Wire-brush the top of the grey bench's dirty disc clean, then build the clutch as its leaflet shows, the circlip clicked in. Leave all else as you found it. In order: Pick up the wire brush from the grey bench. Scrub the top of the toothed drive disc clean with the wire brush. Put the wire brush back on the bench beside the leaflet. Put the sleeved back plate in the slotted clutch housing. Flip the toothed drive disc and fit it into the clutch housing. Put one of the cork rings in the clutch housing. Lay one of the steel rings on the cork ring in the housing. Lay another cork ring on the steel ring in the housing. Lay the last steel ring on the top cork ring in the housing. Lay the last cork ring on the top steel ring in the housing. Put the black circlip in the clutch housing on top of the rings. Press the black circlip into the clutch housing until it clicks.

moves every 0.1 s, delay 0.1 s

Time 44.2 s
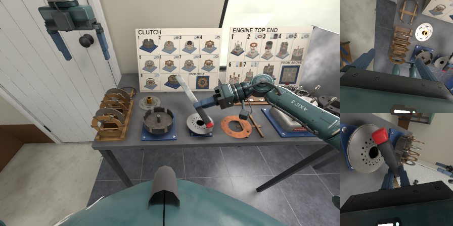C546 R527586344413549504455424453017e616569280 L436545354500600501600500504110e403503289

R505509529514483483500 L522520511500494500500
R505510528514483484500 L532528515500492500460
R506511528514482484500 L538533517500491500460
R506511528513482484500 L539534518500491500460
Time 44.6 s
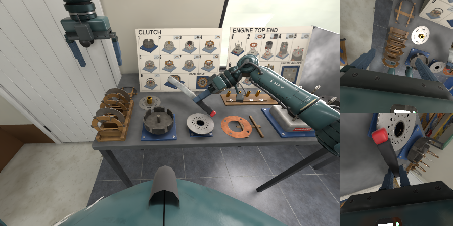C546 R530591358431572495456452424017e600562298 L448555360499600500599501514106e412508297

R506511528513482483500 L539535518500491499460e533514520
R506510528514483483500 L539535518500491499460e536515519
R506510529514483484500 L539534518500491500467
R506510529513483484500 L537534517500491500500
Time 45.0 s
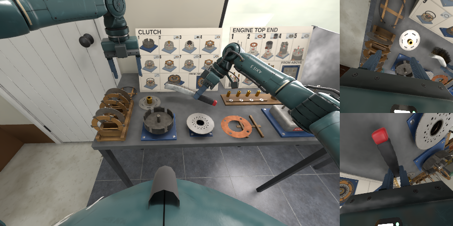C546 R533595369451587494468476409017e590556305 L463568367500600500597500526074e424513303

R505512526511485486500 L530536513500493500500
R504513521509488489500 L520537509501495500500
R503516512506492494500 L510534505
R501516505503497498500 L503529502
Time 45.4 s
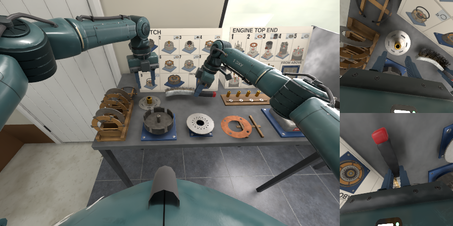C546 R535601381472596500488497401017e576551311 L477586373500600500593500537050e439526310

R500516501 L501518500
R500513500500500500515 L500508500500500500500e501502500
R500508499 L499503500e502498500
hold
